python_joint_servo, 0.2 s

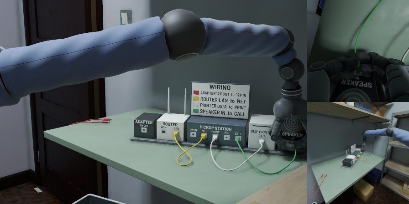R joints 108 34 -123 50 -73 23 -20, 1028 -531 41, 16 0 -99, -59 81 -9, 0, tips 0 -10 158, 15 5 159, -15 13 161. Torso joints 543. Base. Camera -70 -1240 474, 58 78 -22, 80 -60 0
arm.servo_j([1.883, 0.602, -2.145, 0.867, -1.269, 0.403, -0.344])
arm.gripper.move(0.000)
arm.move_thumb(0.000, -0.010, 0.158)
arm.move_index(0.015, 0.005, 0.159)
arm.move_middle(-0.015, 0.013, 0.161)
torso.move(0.543)
base.move(0.000, 0.000, 0.000)

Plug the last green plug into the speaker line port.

arm.servo_j([1.881, 0.601, -2.146, 0.861, -1.271, 0.405, -0.343])
arm.move_thumb(0.000, -0.010, 0.157)
arm.move_middle(-0.015, 0.007, 0.159)
